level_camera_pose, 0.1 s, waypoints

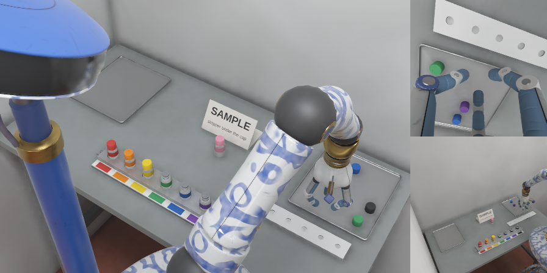R 292 1064 804, 0 100 0, -69 0 72, 35, tips 0 -25 146, 22 13 147, -22 12 146. Base. Camera 1134, 0 72 69, 100 0 0
R573766451500600500431500572035t500500500i500500500m500500500 B500500500

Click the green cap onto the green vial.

R594770445500600500429500570035t500500499i500501499
